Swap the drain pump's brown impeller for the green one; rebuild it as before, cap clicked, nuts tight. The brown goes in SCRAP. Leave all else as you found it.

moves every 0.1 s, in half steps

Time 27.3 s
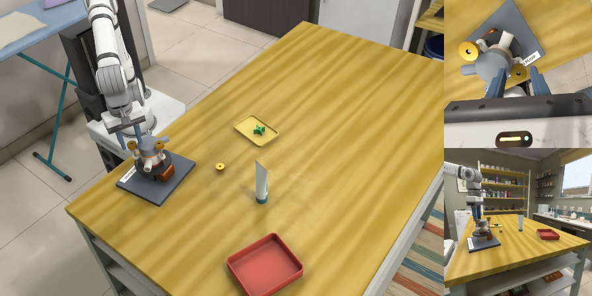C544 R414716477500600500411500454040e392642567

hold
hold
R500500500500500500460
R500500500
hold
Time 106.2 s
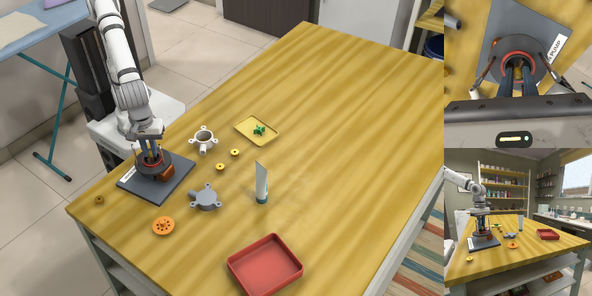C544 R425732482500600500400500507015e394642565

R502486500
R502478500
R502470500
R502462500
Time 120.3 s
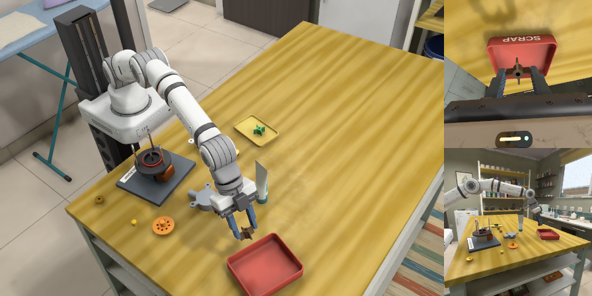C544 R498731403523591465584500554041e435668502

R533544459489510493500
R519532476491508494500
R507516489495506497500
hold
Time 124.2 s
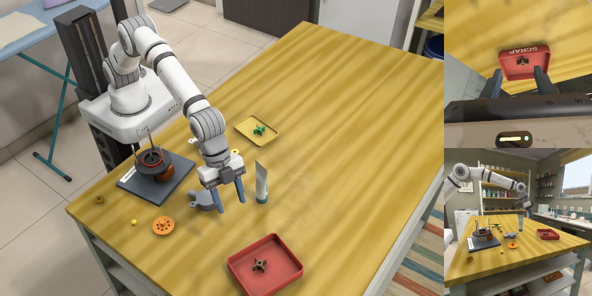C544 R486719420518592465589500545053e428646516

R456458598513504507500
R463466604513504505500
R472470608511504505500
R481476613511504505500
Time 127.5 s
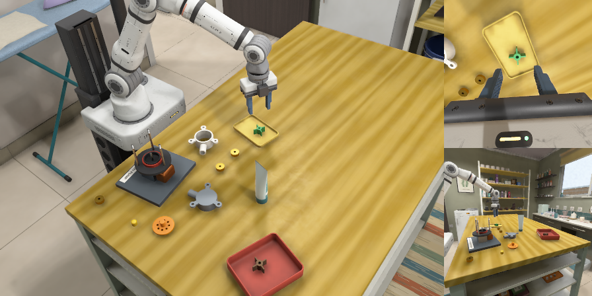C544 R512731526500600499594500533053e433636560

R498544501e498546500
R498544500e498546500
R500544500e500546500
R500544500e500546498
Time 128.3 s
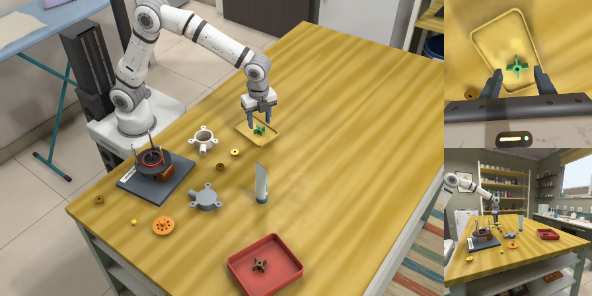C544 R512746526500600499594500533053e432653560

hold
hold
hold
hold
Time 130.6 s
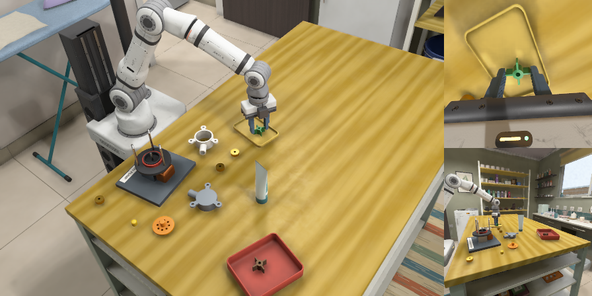C544 R511752526500600500594500533041e434654559

R498468500
R482442491500496500500
R461424482500492500500
R441418472500486500500
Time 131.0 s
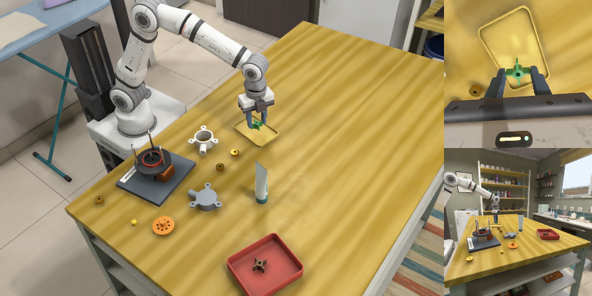C544 R508742524500600500594500535041e428651560

R428422465500482500500
R419430461500480500500
R416436458500482500500
R413440459500482502500
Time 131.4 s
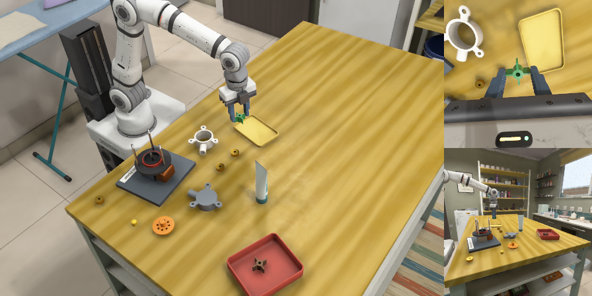C544 R493727516501600501588499547041e415646562

R412442457500480502500
R410446456500480502500
R408448456500480502500
R408450456500482502500
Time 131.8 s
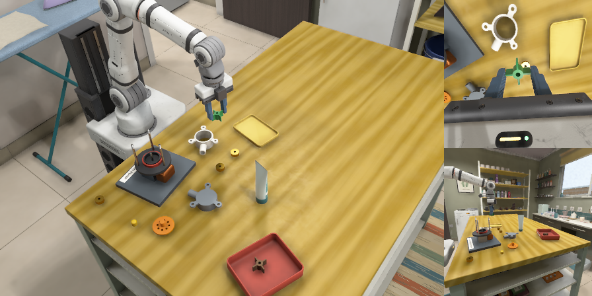C544 R475716508500600501581499559041e404643566

R407452453498482501500
R407456453498480500500
R404458455500480500500
R405462453500480502500
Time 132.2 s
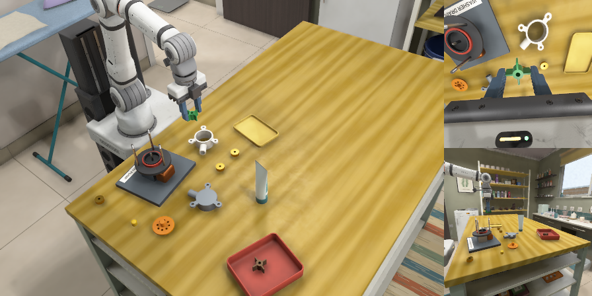C544 R457707498501600501572499569041e396642569

R403466450500482502500
R401476452500482502500
R399484451500482502500
R405502453498480501500
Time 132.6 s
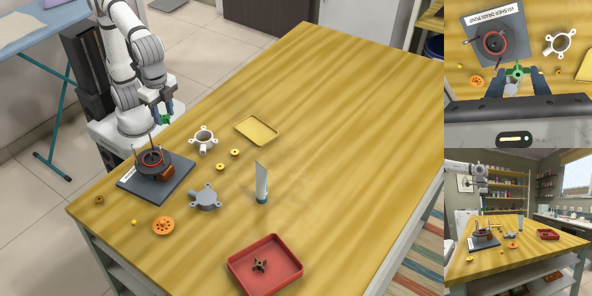C544 R437702489500600501563499578041e393641570

R416518458498480501500
R443534471500484502500
R471538484500488502500
R491526494
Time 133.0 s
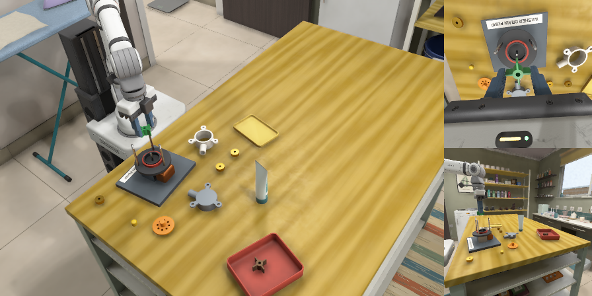C544 R425707482500600501553500585041e392642569

hold
R500500500500500500500
hold
hold
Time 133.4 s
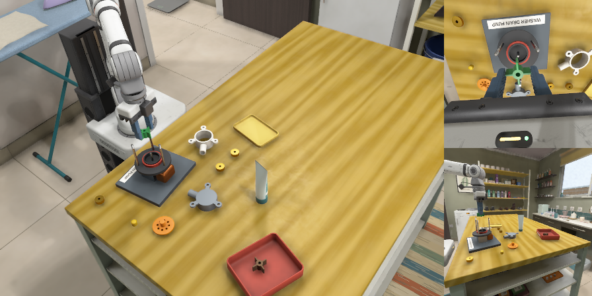C544 R424708482500600500553500585041e392642569

R500510500
R500522500
R502538500
R500548500
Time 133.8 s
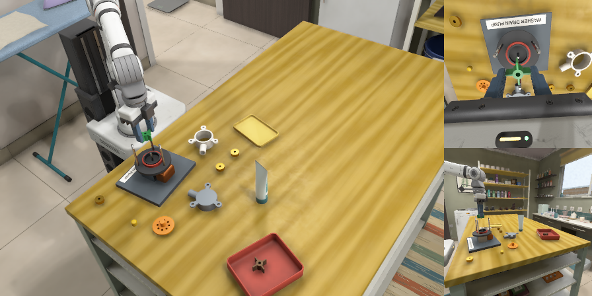C544 R424712482500600500553500585041e392642568

R500554500
R500552500
R500546500
R500536500
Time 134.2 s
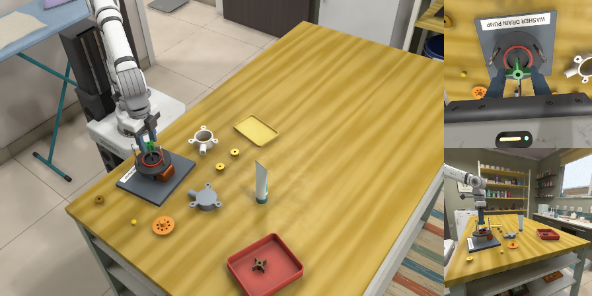C544 R425723482500600501553500585041e393642567

R500530500
R500526500
R500522500
R500518500
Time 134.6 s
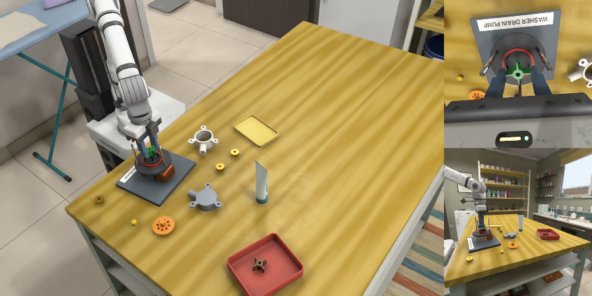C544 R425728482500600500553500585041e393642565

R500516500
hold
hold
hold
R500516500
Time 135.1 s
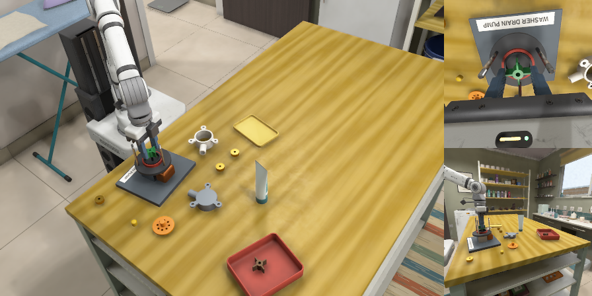C544 R425729482500600500553500585041e394642565

R500526500
R500534500
R500534500
R500534500
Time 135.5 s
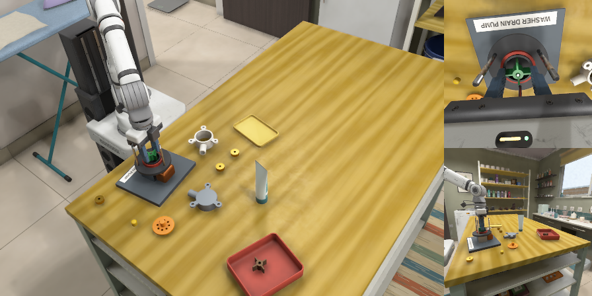C544 R425733482500600500553500585041e394642564

R500530500
R500522500
hold
hold
R500510500
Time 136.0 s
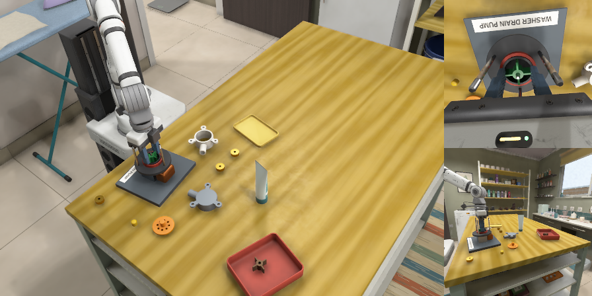C544 R424735482500600500553500585041e394642563

R500500500
R500498500
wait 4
R500496500
hold
hold
R500496500500500500512
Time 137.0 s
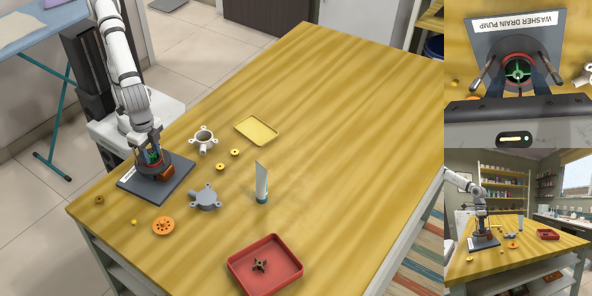C544 R424735482500600500553500585041e394642563

hold
hold
hold
R500492500
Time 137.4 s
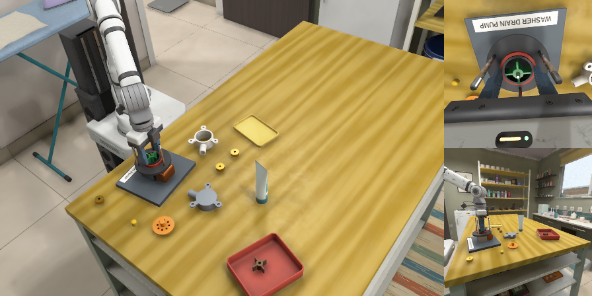C544 R425734482500600500553500585053e394642564

R500474502
R500450502
R500430502
R500418500
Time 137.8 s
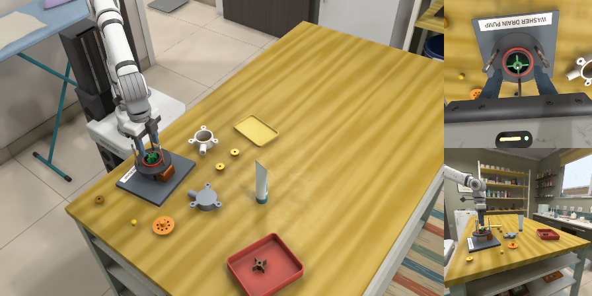C544 R425723482500600500553500585053e393642566

R500414500
R496418483500494500500
R489428454500484500500
R481448423500474500474
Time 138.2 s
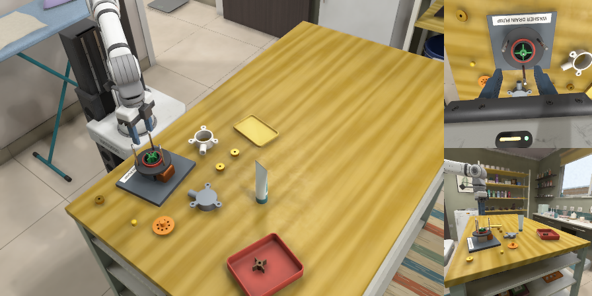C544 R423707477500600500547500588053e393642566

R475468403500466500500
R472492394500462500500
R472514392500460500500
R475536397500460502500
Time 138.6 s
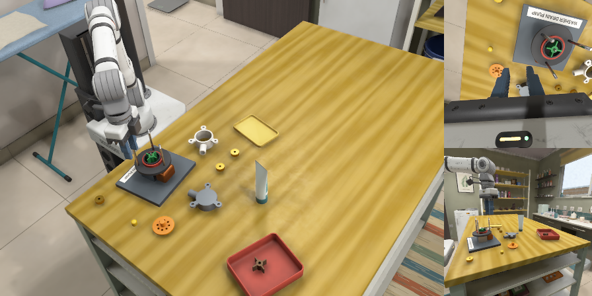C544 R418707456500600501522499598027e396646548

R477554405498460501500
R480572418498460500500
R483586431498458500500
R487598447500458500500
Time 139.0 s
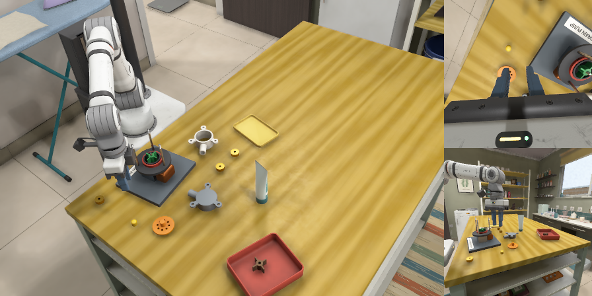C544 R414721440500600500494500600027e397653532

R490604460500460502500
R493606471498460500500
R494604482498460500500
R496590491498462500500
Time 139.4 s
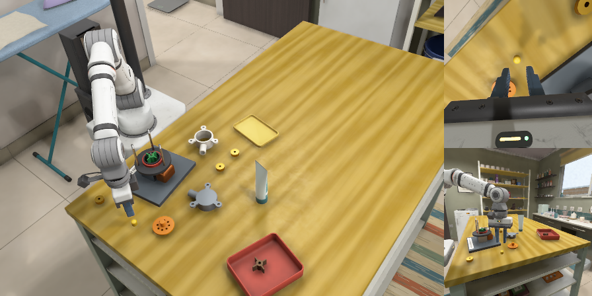C544 R413743435500600501466499594027e398658524

R499568496500470502500
R500540500500480500500
R500516502500490500500
hold
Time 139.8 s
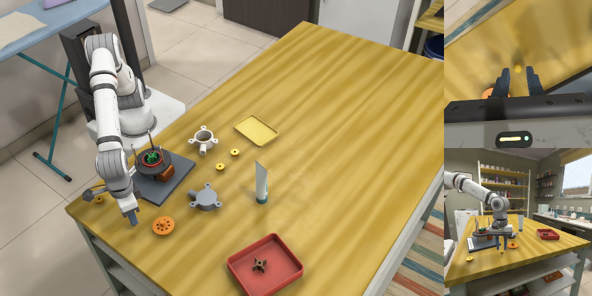C544 R413750435500600501455499589027e398660521

R500498500
hold
hold
hold
R500510500
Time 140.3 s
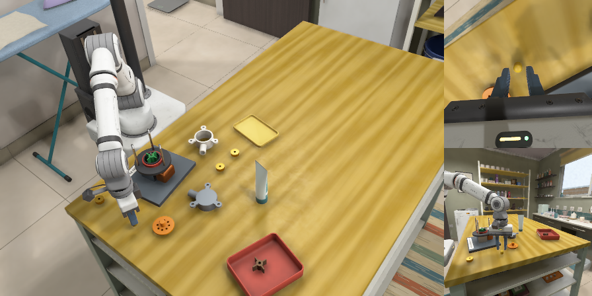C544 R413750435500600500455500589027e398660521

R500522500
R500530500
R500526500
R500516500
